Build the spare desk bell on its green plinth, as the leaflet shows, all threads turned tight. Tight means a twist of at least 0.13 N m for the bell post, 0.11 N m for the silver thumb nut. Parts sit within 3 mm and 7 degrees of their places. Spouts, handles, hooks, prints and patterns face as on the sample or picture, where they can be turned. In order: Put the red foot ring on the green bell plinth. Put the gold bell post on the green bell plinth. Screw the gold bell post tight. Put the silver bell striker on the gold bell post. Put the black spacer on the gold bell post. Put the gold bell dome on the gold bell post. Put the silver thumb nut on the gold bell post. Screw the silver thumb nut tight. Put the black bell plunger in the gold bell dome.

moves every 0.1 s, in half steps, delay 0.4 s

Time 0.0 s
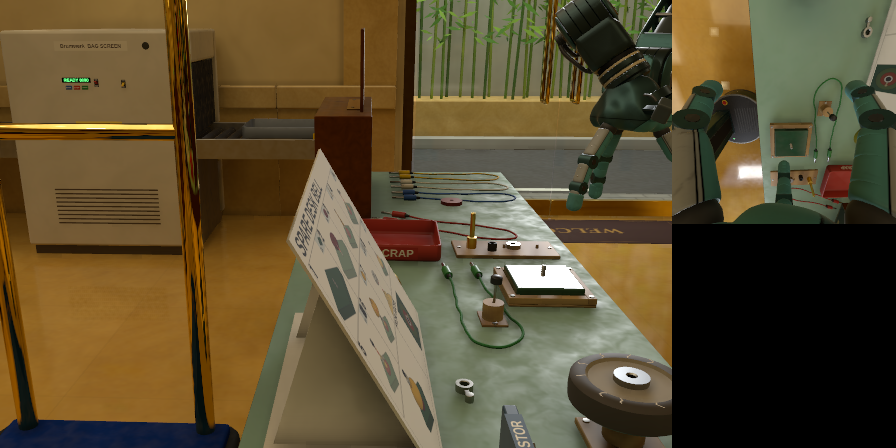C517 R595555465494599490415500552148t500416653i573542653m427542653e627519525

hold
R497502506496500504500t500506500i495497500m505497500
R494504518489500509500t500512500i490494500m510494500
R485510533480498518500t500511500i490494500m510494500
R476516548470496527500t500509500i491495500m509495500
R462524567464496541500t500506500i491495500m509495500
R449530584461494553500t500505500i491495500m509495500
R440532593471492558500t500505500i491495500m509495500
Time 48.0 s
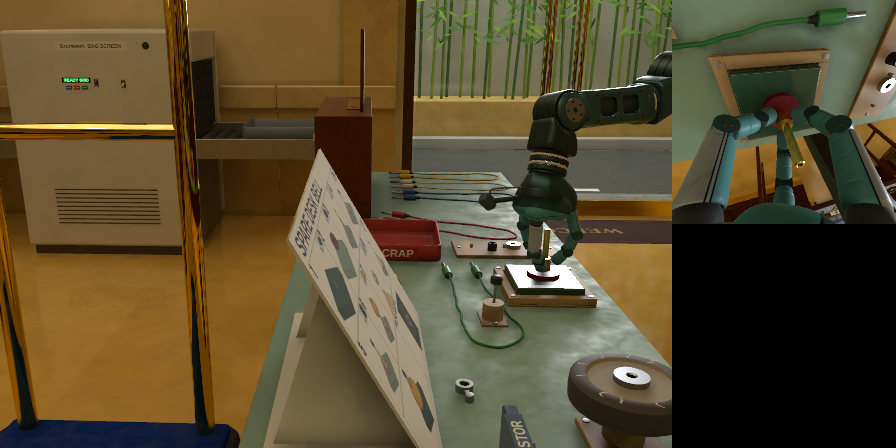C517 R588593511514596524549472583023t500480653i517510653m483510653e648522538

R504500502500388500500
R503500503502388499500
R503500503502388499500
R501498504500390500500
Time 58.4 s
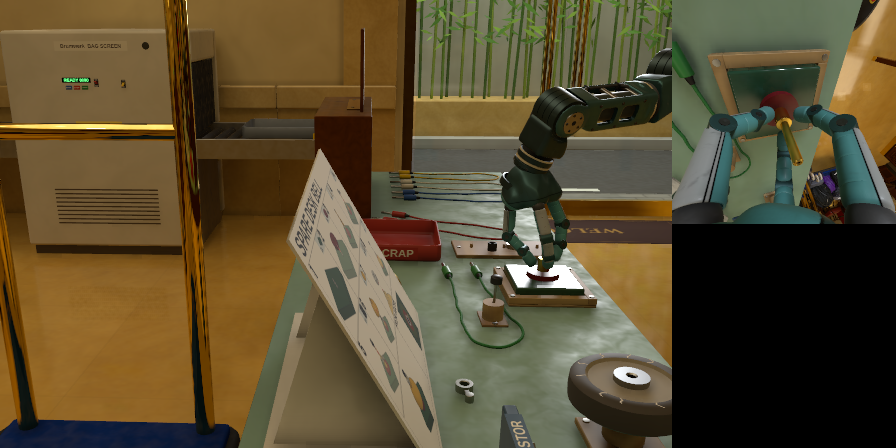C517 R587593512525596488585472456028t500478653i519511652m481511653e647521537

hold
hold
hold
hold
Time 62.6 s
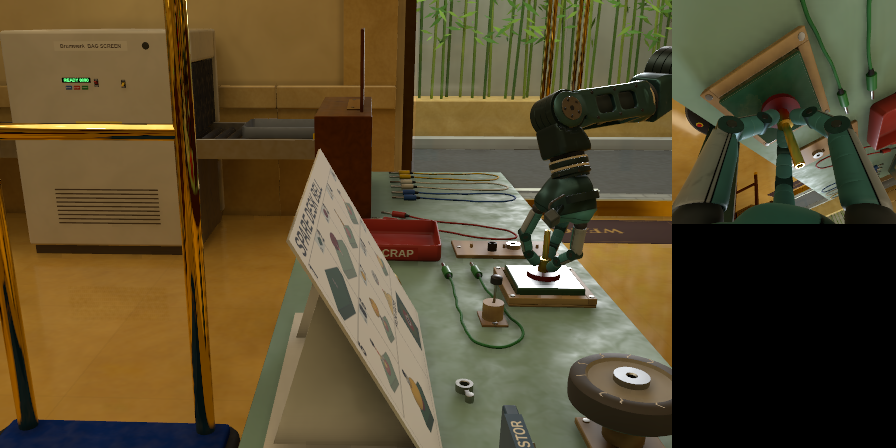C517 R588593511490596526463472589015t500485653i514508652m486508653e647520537

R497498503501572502500
R498498501501540502500
R500498500500514500500
hold
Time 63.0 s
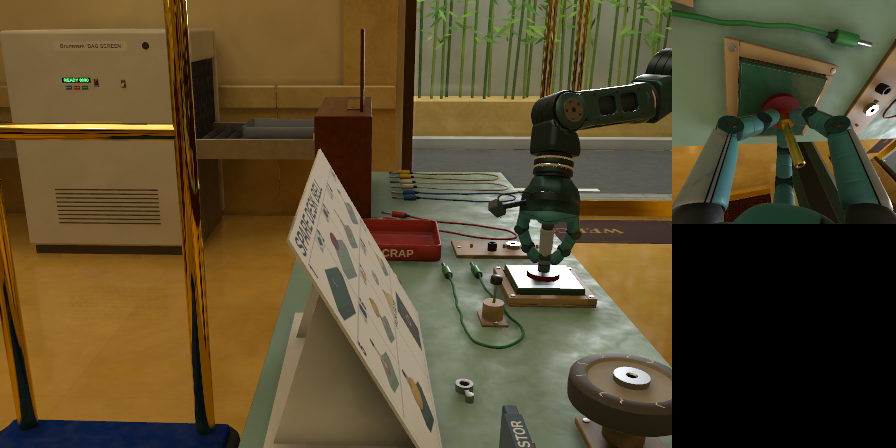C517 R588593511512596525540472587015t500485653i514508652m486508653e647520538

hold
hold
hold
hold
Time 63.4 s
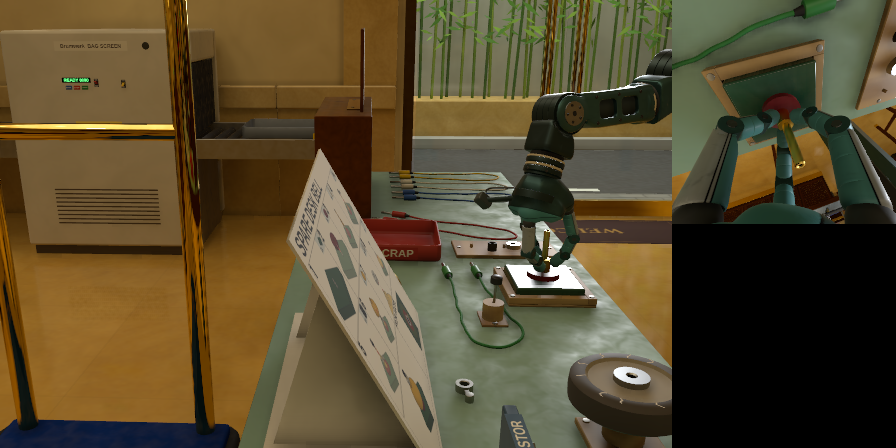C517 R587593511520596519567472569015t500485653i515508652m486508653e647521538

hold
R501496502
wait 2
Rt500507497i490495495m510495495
R500498500500498500500t500502499i497498499m503498499
R500498500500496500500t500499500i501500500m499500500
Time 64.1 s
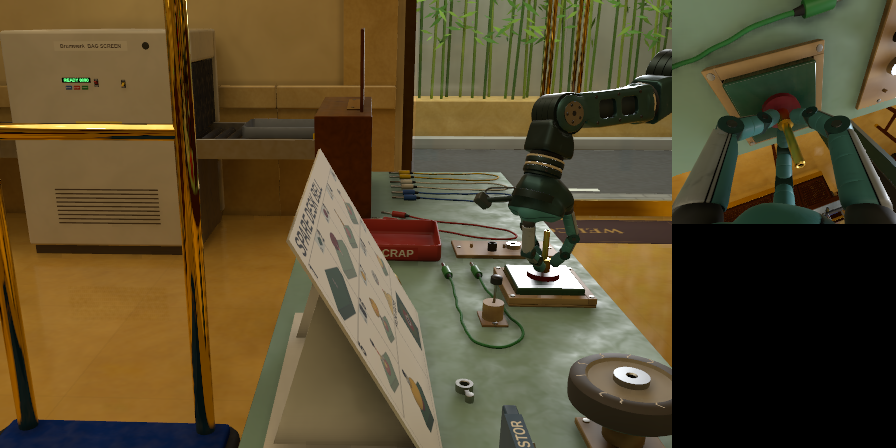C517 R587593511520596520567472569015t500485653i515508652m486508653e648521538

R500498500500490500500t500499500i501501500m499501500
R502498499500468500500t500498500i501501500m499501500
R504500499500444500500t500498499i502501499m498501499
R506502501500418500500t500495499i504502499m496502499
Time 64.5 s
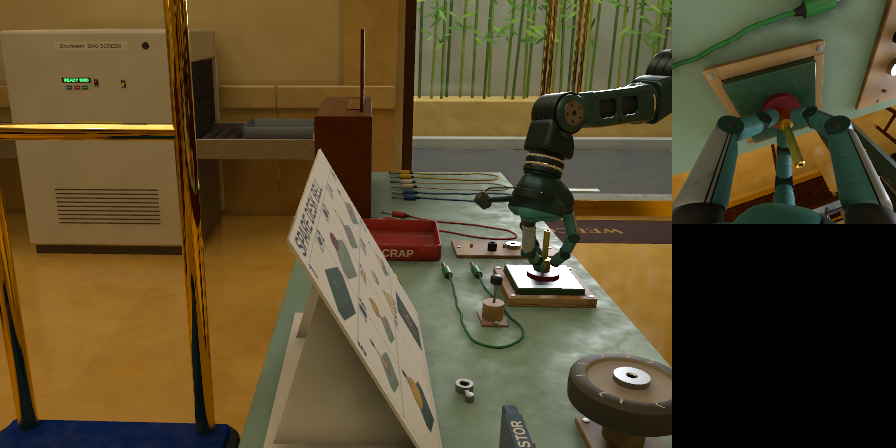C517 R587593511520596520566472569017t500484653i515509653m486508653e647521538

R507500499500398500500t500496500i502501500
R504500499500390500500m498501500
R504500499500388500500
R504500502500388500500
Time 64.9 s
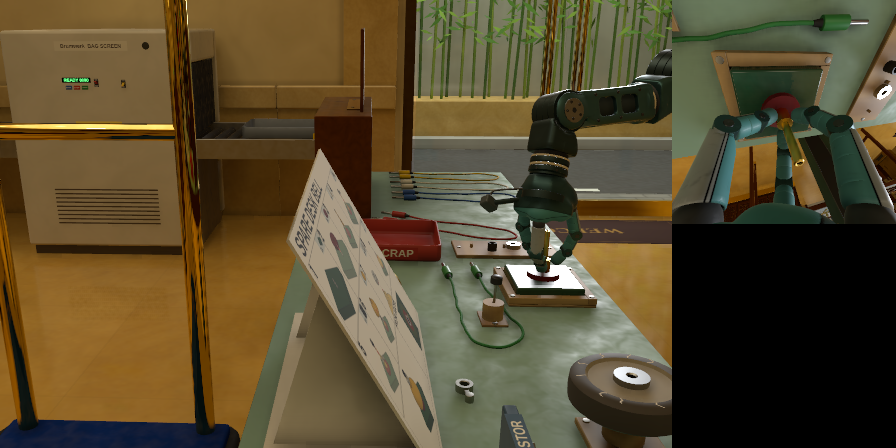C517 R588593511512596525542472586021t500482653i517510652m484509653e647521538

R504500502499388498500
R503500503499388498500
R501498504500388500500
R502500506500388500500
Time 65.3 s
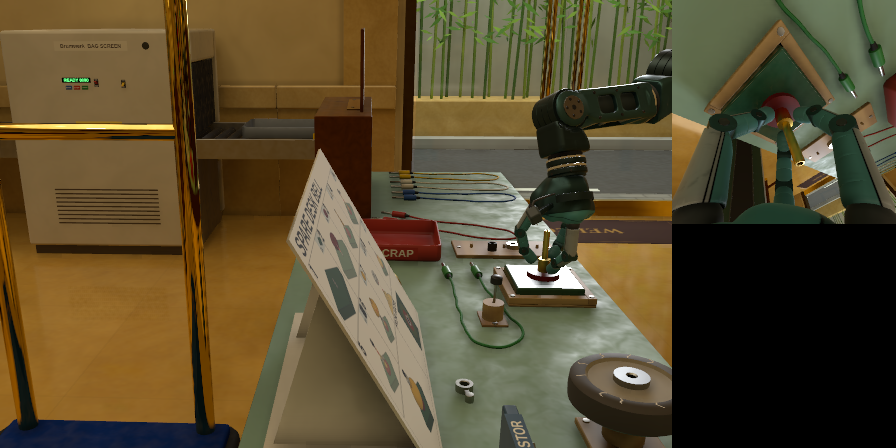C517 R588593511490596526466472590027t500478653i519511652m481511652e647521538

R503500503500388500500
R501500504502388499500
R500500503502388499500
R497500503500388500500
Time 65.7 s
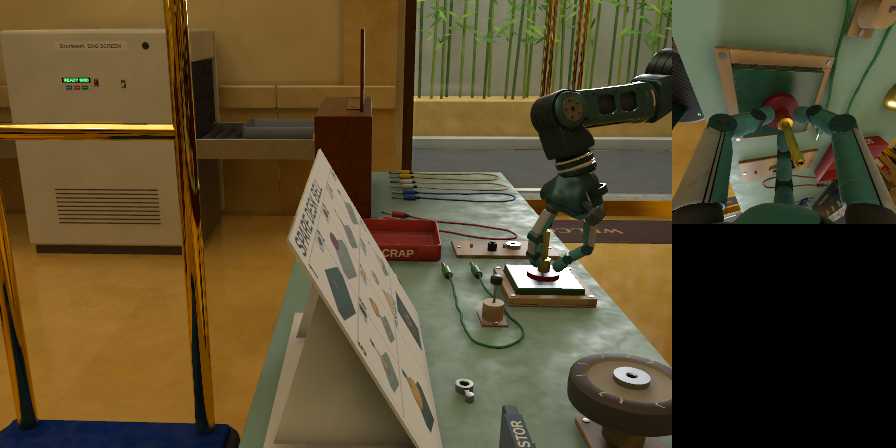C517 R588593512473596507407472525027t500478653i519511652m481511652e647521538

R497500503500388500500
R497500503500388500500
R497500500500388500500
R497500500501388502500
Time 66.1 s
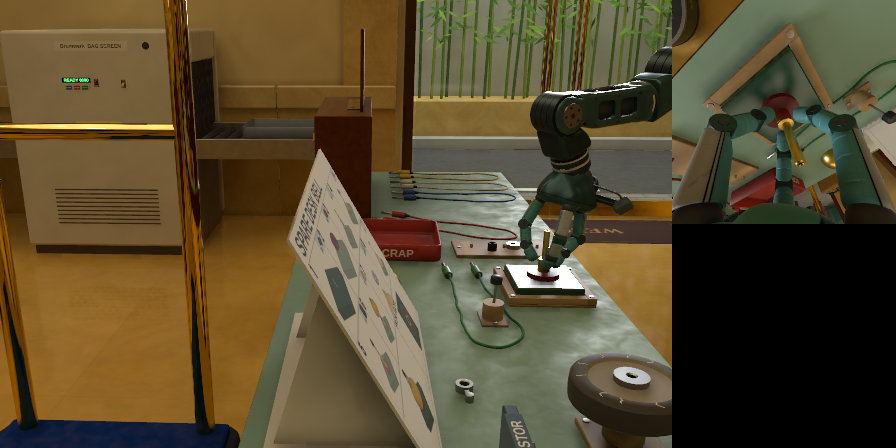C517 R588593512477596485419472448027t500478653i519511652m481511652e647520537

R497500500501388502500
R496500498500388500500
R496500498500388500500
R496500498500388500500
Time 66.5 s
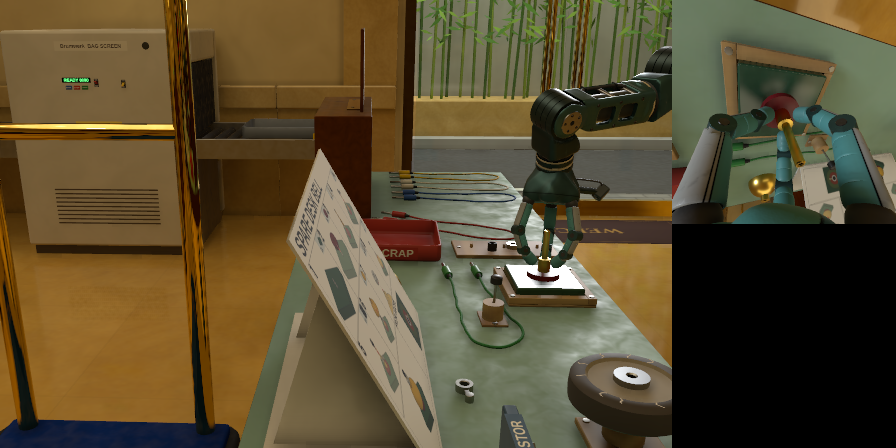C517 R588593512493596473474472408027t500478653i519511652m481511652e647520537

R497500497500388500500
R498500494500388500500
R499500496500392503500
R499500496500408503500
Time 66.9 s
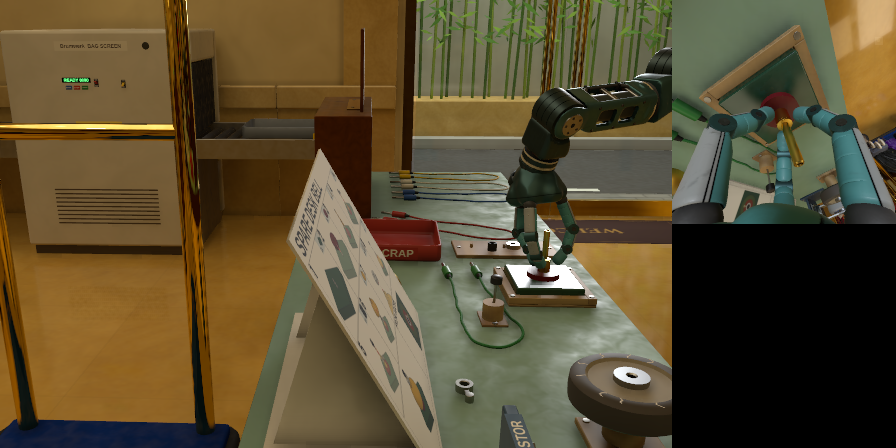C517 R587593512515596477552472419027t500478653i519511652m481511652e647520537

R499500498500428500500
R500500500500460500500
R501500502500486500500
hold
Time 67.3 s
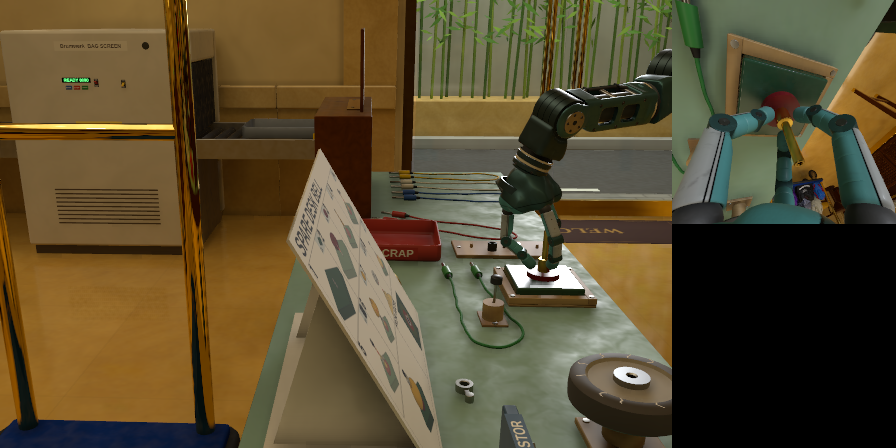C517 R587593511527596495594472482027t500478653i519511652m481511652e647521537

hold
Rt500504500i498499500m502499500
R500500500500502500500t500506500i496498500m504498500
Rt500506500i496498500
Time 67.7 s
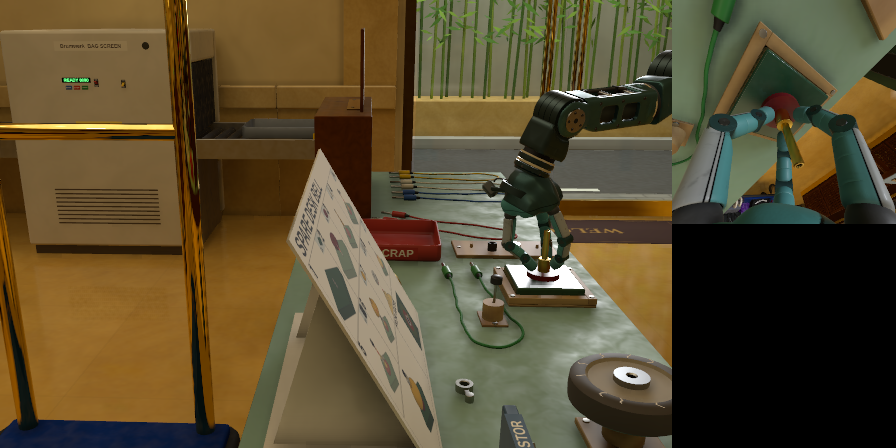C517 R587593511528596502596472506027t500478653i519511652m481511652e648521538

R500500500500504500500t500506500i496497500m504498500
R500500500500506500500t500501499i495497500m504498500
R501500502500512500500t500500499i500500499m502499500
R501500502500534500500t500511495i488493493m510494494
R501500504500560500500t500520490i478488485m520488486
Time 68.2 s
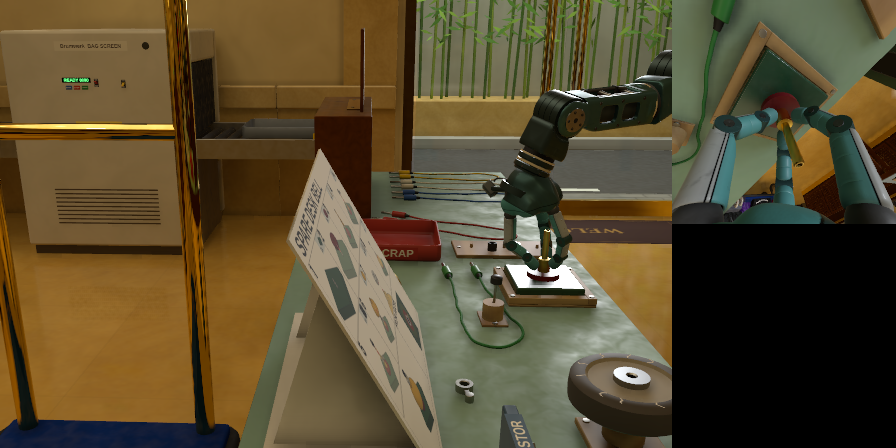C517 R587593511528596502596472506019t500483653i516509653m484509652e648521538

R501500504500586500500t500526485i472483479m527484479
R504500505500604500500t500524486m527484481
R507498505500612500500m526485481
R507498505500614500500t500523487
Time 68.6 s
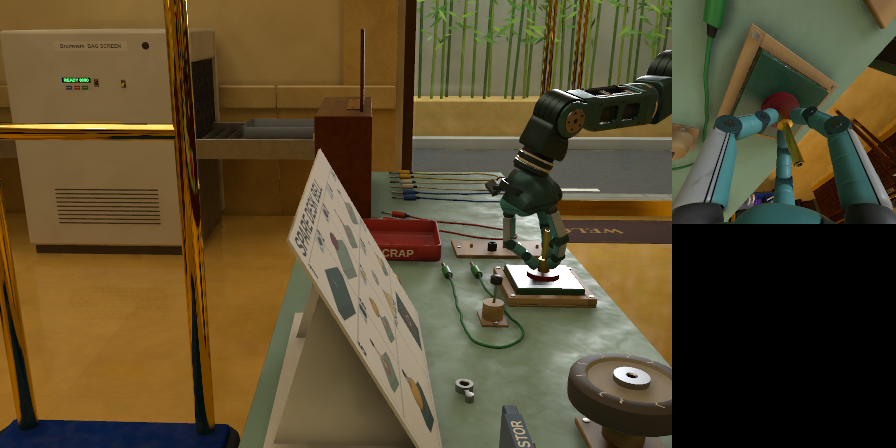C517 R587593511527596498596472493016t500484653i514508652m486508652e648521538

R507498502500616500500
R506498501500616497500
R507498499499614498500
R506498498499614498500
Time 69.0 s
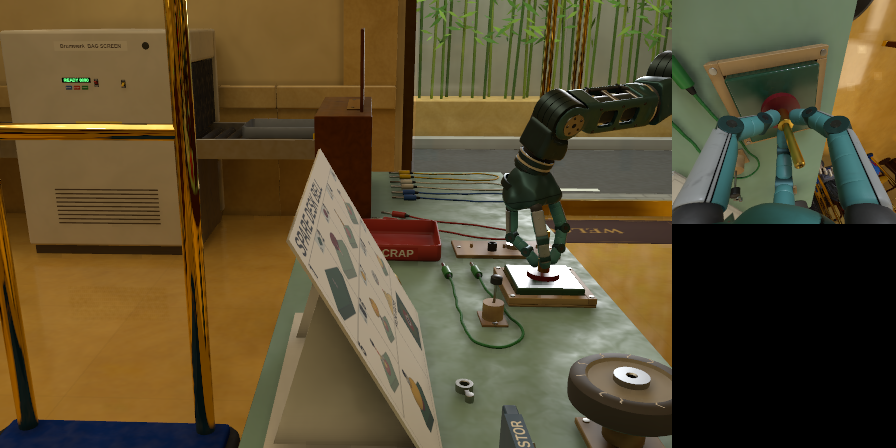C517 R587594512519596480567472431014t500486652i514508652m487508651e648522538

R506498498499614498500
R505498496499614498500
R503498495500614500500
R503498495500614500500
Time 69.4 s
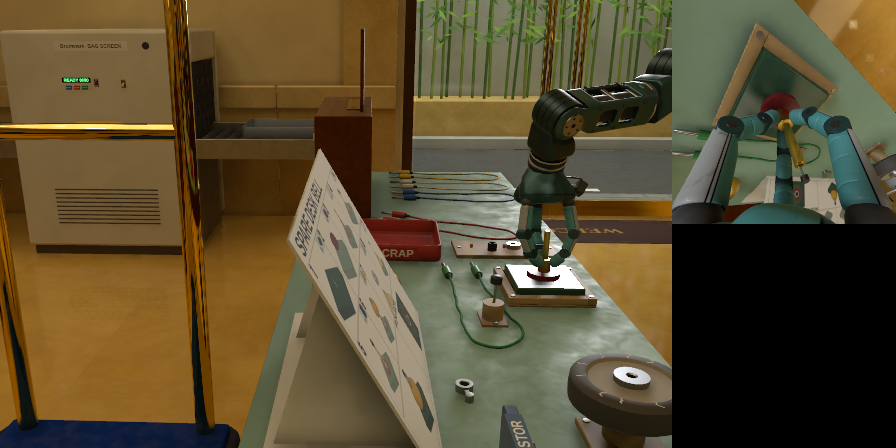C517 R588594512497596472492472404014t500486652i514508652m487508651e647521537

R501498494500614500500
R501498494498614501500
R498498494498616501500
R498498494498616501500
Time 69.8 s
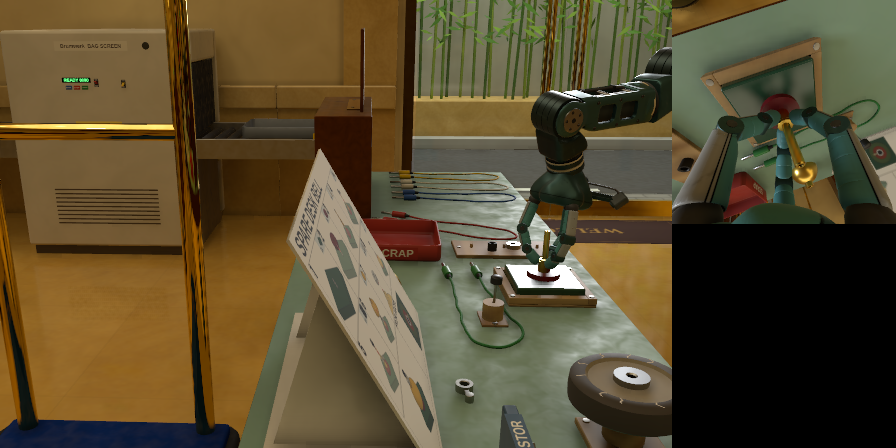C517 R588594512477596484422472443014t500486652i514508652m487508651e647520537

R496498495498616501500
R496498498498614501500
R496498498498614501500
R496498498500612500500
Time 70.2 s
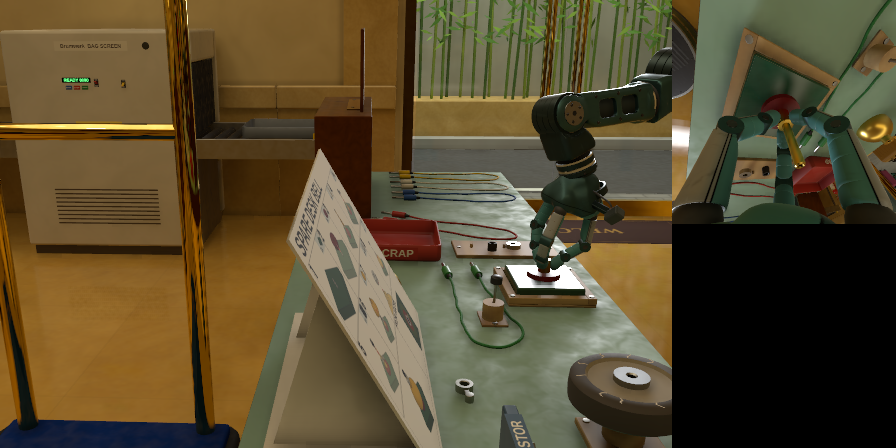C517 R588594511473596507406472521014t500486652i514508652m487508651e647520537

R494498499500594500500
R497500503500576500500t500520489i471483479m528484480
R497500505501568502500
R498500507501566502500t500517490i471484479m528485480
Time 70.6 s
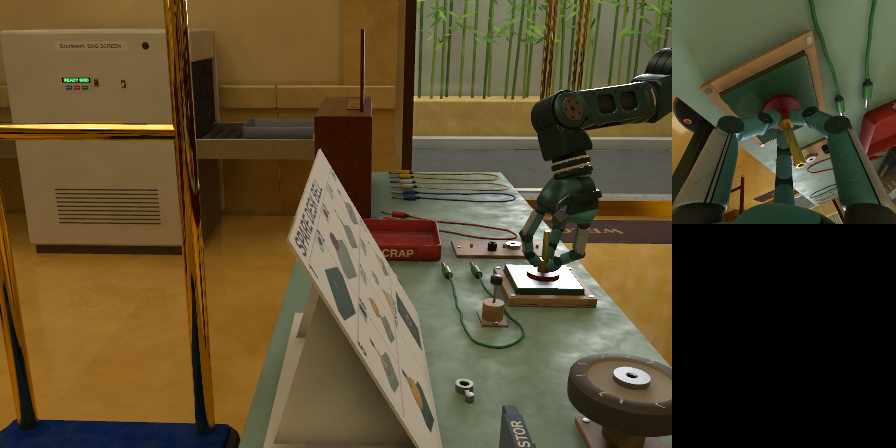C517 R588594511490596526464472589013t500487652i514508652m486508652e647520537

R499500508500564500500t500516490m529485479
R502500512500564500500t500514491i471484479m530485479
R503502513503566500500t500511493i471485479m530485478
R506504513504562499500t500507496i471485479m531485478
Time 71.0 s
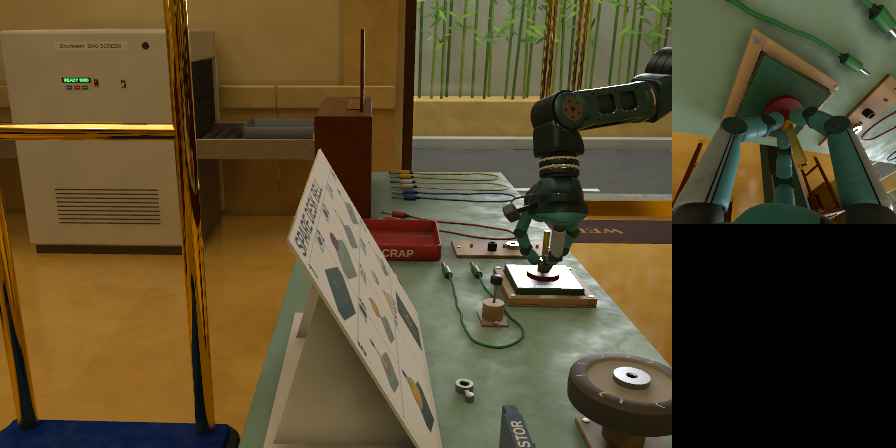C517 R587593510504596527512473595012t500491651i514508652m485509652e647520537

R509504514503538497500i470486480m530486479
Rt500503499i470487479m530487479
Rt500501500i470487479m530488479
R516504513t500500501i470488479m531488479
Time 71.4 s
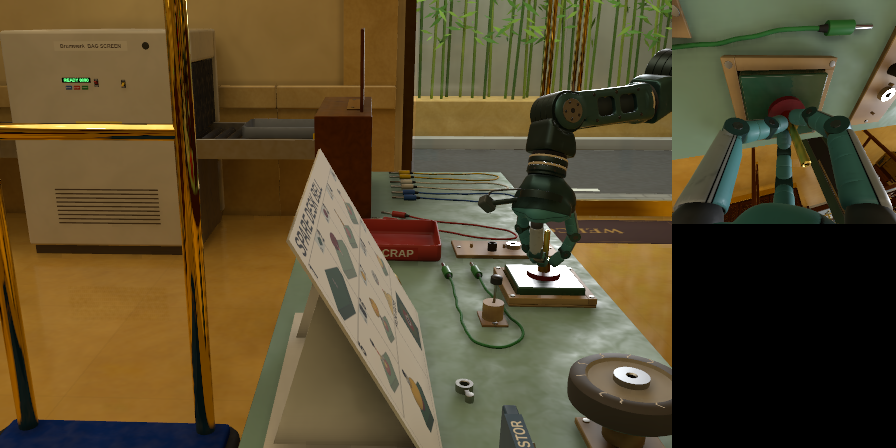C517 R586593509516597521559474576006t500498646i513508652m485508652e647520537

Ri469488479m531489479
R516504513503500497500i469489478m531489478
Ri468489478m532489478
Rt501500500i468489478m532489478
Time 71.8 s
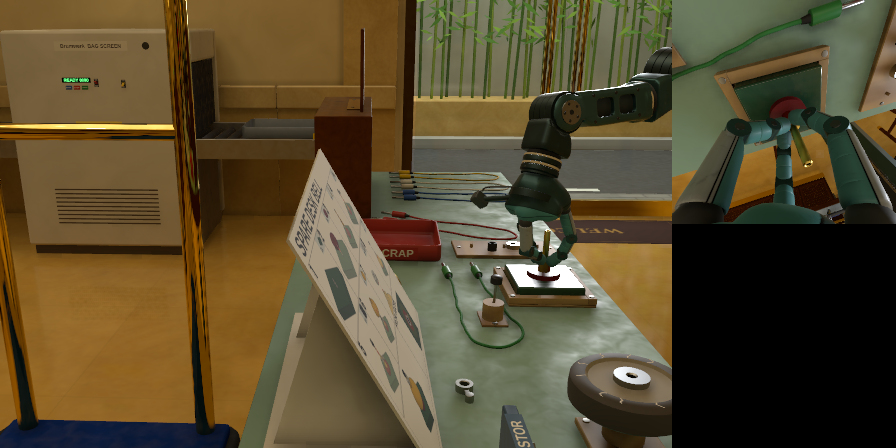C517 R585593509519597518567474569005t500499646i513508652m486508651e647520537

R504496502500500500500i468489478m532490478
Rt500499500i468490477m533490477
Rt500498501i467490477m533490477
Rt500509493i473484480m527485481
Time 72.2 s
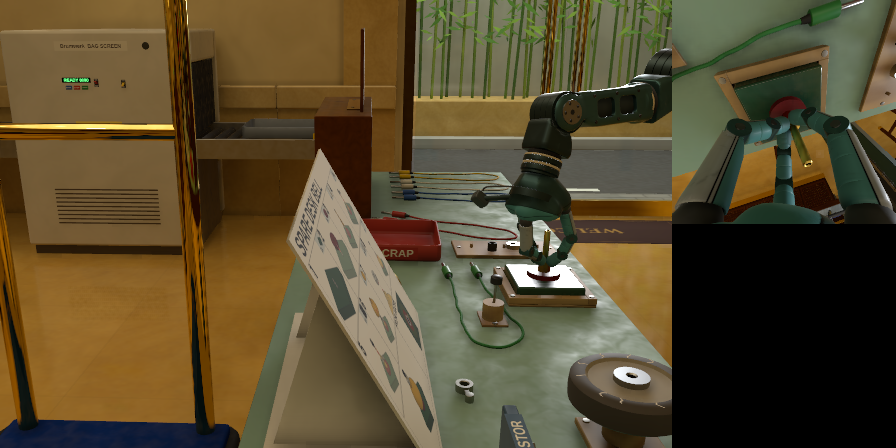C517 R585593509518597518568475569005t500499647i513508652m486508651e647520538

R503498500500500500500
hold
R503498500t500504498
Rt500503498
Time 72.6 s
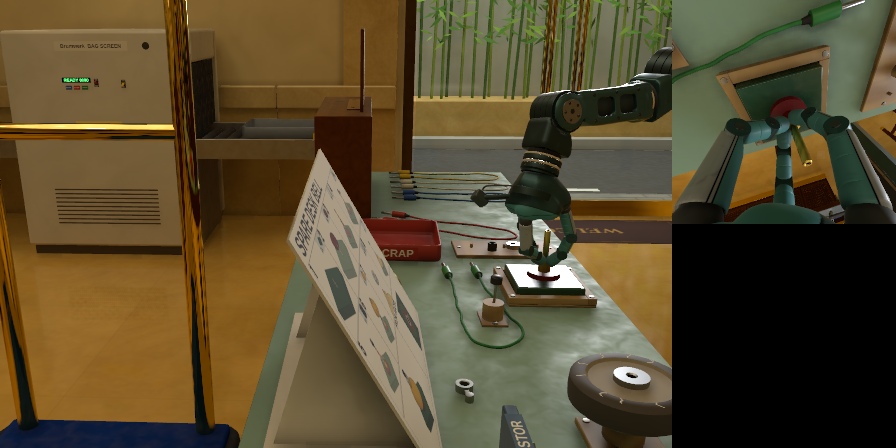C517 R585593509518597517568476569005t500498647i513508652m486508651e647520538

R502500499500500500500
hold
hold
R501500502
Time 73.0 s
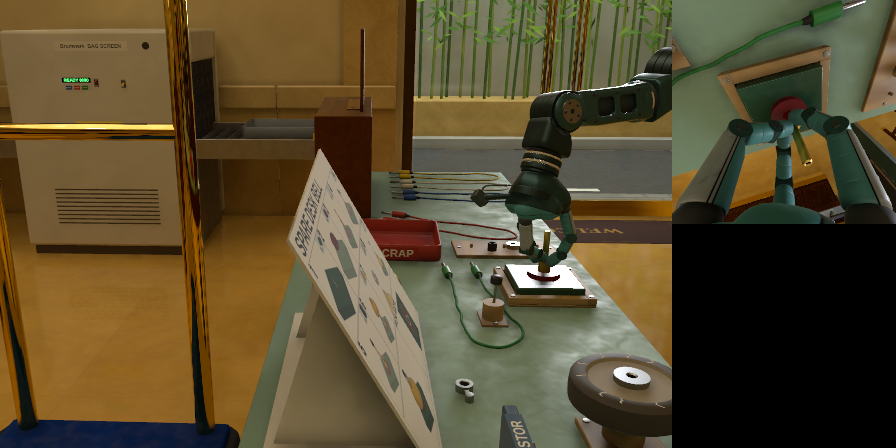C517 R585593509518597516568476569006t500503643i513508652m486508651e647520538

hold
R505500503502500499500t500501499i475485482m525486483
R513504513506498498500t500492504i485491491m515491491
R518506516507498496500t500481508i499499498m502499499
Rt500477509i505503501m496502501
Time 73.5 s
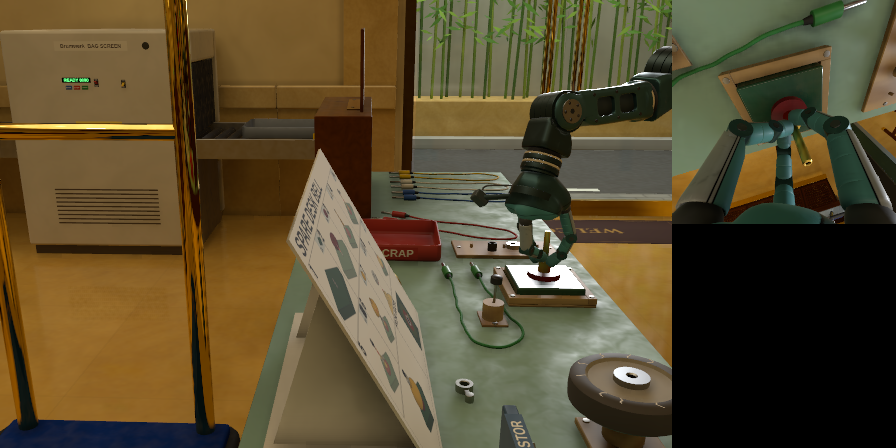C517 R585593509518597516568476569006t500503643i513508652m486508651e646520537

Ri505503501m495503501
Ri504502501m495503501
Rm498501500
Ri500500499
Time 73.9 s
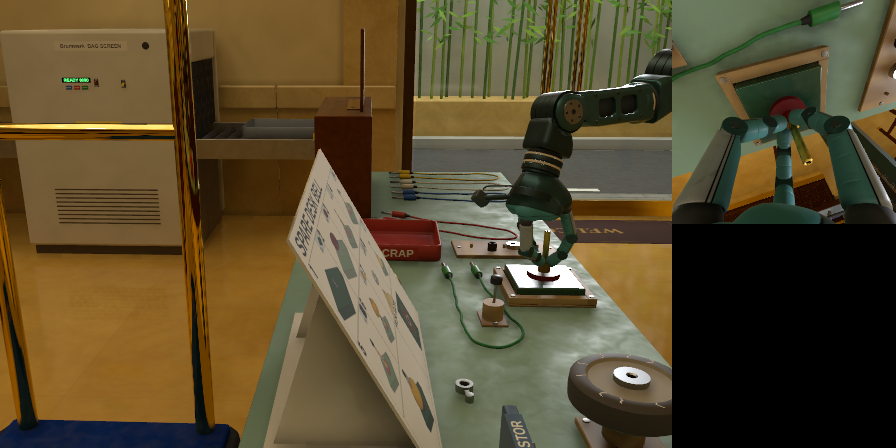C517 R586593509518597519567474569012t500491649i515508652m486508651e647520537

Ri499499500
Rm501500500
hold
hold
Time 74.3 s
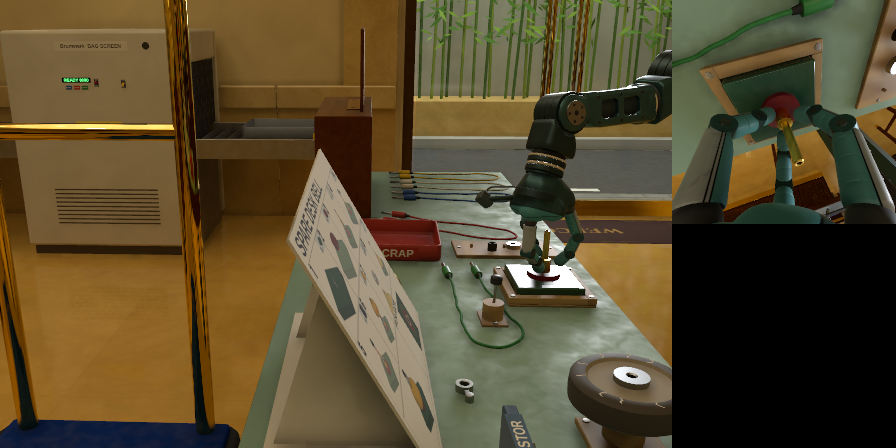C517 R588593511519596520567473569026t500479653i519511653m481511652e648521538

R500498500500476500500
R502500499500450500500
R503500497500428500500
R504500499499416498500
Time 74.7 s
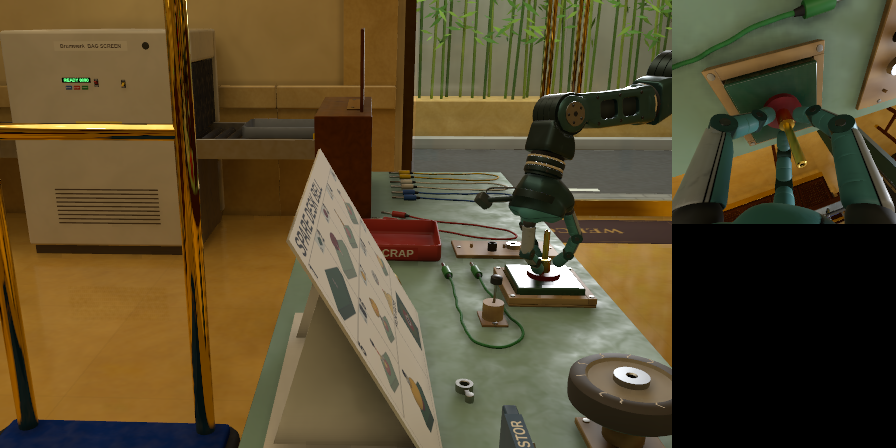C517 R587594511519596520567472569025t500479653i518511653m482511652e648521538

R504500499499422498500
R503500500500438500500
R502500499500464500500
hold
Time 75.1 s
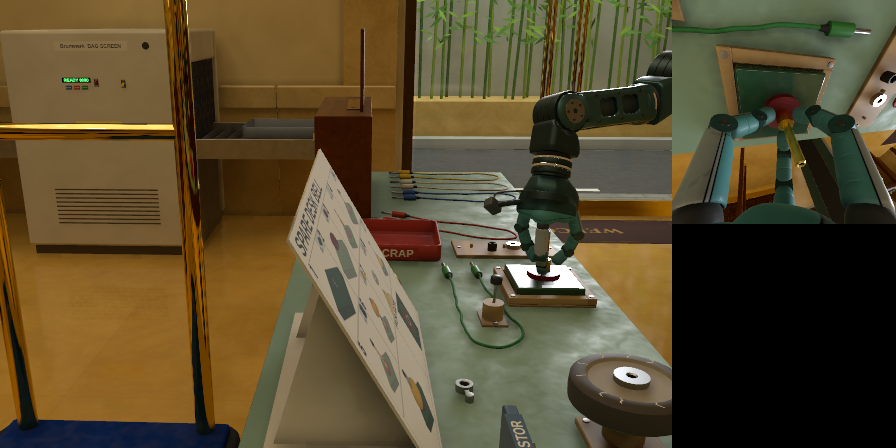C517 R588593511510596526535472590025t500479653i518510653m482510652e648521538

hold
hold
hold
hold
